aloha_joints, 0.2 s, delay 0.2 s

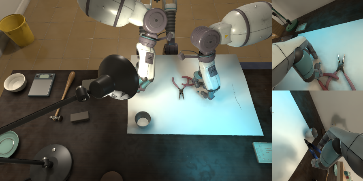R joints 151 35 -119 123 -124 85 -109, 710 -132 122, 8 -51 -86, 99 17 -1, 27, tips 22 24 153, 22 88 155, 9 55 82. L joints 125 48 -98 122 56 -93 108, 687 163 24, -10 -6 -99, -83 -55 12, 8, tips 25 -37 133, 26 -77 135, 9 -54 92. Torso joints 273. Camera 1100 -86 741, -50 -5 -87, -3 100 -5
[2.180, 0.834, -1.706, 2.121, 0.974, -1.621, 1.891, 0.07, 0.025, -0.037, 0.133, 0.026, -0.077, 0.135, 0.009, -0.054, 0.092, 2.638, 0.606, -2.074, 2.141, -2.165, 1.487, -1.894, 0.23, 0.022, 0.024, 0.153, 0.022, 0.088, 0.155, 0.009, 0.055, 0.082, 0.273]

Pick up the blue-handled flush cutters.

[2.166, 0.833, -1.710, 2.120, 0.957, -1.616, 1.898, 0.07, 0.024, -0.038, 0.134, 0.026, -0.078, 0.135, 0.009, -0.054, 0.093, 2.638, 0.606, -2.074, 2.141, -2.164, 1.487, -1.895, 0.10, 0.023, 0.028, 0.153, 0.022, 0.083, 0.154, 0.009, 0.055, 0.082, 0.274]
